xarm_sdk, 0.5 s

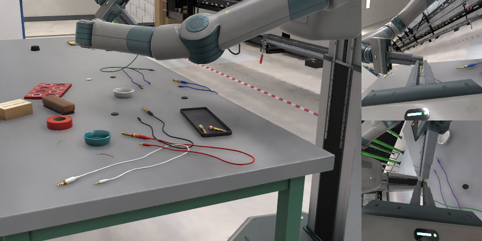R 547 -257 143, -52 58 -63, 58 -31 -75, 7. L 567 -223 144, -62 -77 -17, -67 63 -40, 14. Base. Camera 822 1342 387, -24 -92 -32, -97 25 1
right.set_servo_cartesian([547.4, -256.6, 143.3, -129.9, -10.2, 50.1])
right.set_gripper_position(49)
left.set_servo_cartesian([567.2, -223.5, 144.0, -112.8, -64.0, 161.9])
left.set_gripper_position(92)
base.move(0.0, 0.0, 0.0)

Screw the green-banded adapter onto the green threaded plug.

right.set_servo_cartesian([547.4, -256.5, 143.4, -129.9, -10.3, 50.1])
right.set_gripper_position(2)
left.set_servo_cartesian([567.4, -222.7, 144.8, -256.1, -41.5, -48.5])
base.move(0.0, -0.1, 0.0)
